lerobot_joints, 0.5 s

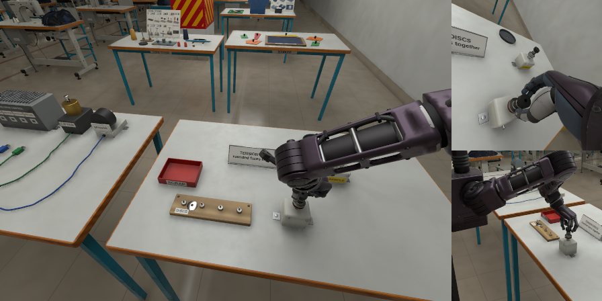R joints 120 29 -134 122 73 -81 143, 458 -161 119, 0 0 -100, 60 -80 0, 30, tips 12 18 104, 20 61 106, 5 61 105, -8 34 55, -18 32 49. Torso joints 638. Base. Camera 135 6 546, 74 7 -67, 9 -100 0
{"j1.pos": 119.8, "j2.pos": 29.1, "j3.pos": -134.5, "j4.pos": 122.1, "j5.pos": 73.0, "j6.pos": -80.9, "j7.pos": 143.3, "grip.pos": 38, "thumb_x.pos": 12.3, "thumb_y.pos": 17.8, "thumb_z.pos": 104.2, "index_x.pos": 19.8, "index_y.pos": 60.7, "index_z.pos": 105.8, "middle_x.pos": 5.4, "middle_y.pos": 60.6, "middle_z.pos": 105.5, "ring_x.pos": -8.1, "ring_y.pos": 33.6, "ring_z.pos": 55.1, "little_x.pos": -17.7, "little_y.pos": 32.4, "little_z.pos": 49.4, "t1.pos": 637.9, "forward.pos": 0.0, "left.pos": 0.0, "turn_left.pos": 0.0}

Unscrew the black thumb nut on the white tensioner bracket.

{"j1.pos": 126.5, "j2.pos": 16.9, "j3.pos": -145.2, "j4.pos": 115.9, "j5.pos": 89.8, "j6.pos": -72.6, "j7.pos": 153.7, "grip.pos": 8, "thumb_x.pos": 12.4, "thumb_y.pos": 26.1, "thumb_z.pos": 105.0, "index_x.pos": 19.8, "index_y.pos": 52.5, "index_z.pos": 105.9, "middle_x.pos": 5.4, "middle_y.pos": 50.5, "middle_z.pos": 105.6, "ring_x.pos": -8.2, "ring_y.pos": 33.7, "ring_z.pos": 55.0, "little_x.pos": -17.2, "little_y.pos": 32.4, "little_z.pos": 48.8, "t1.pos": 637.1, "forward.pos": -0.1, "left.pos": -0.1, "turn_left.pos": 0.0}
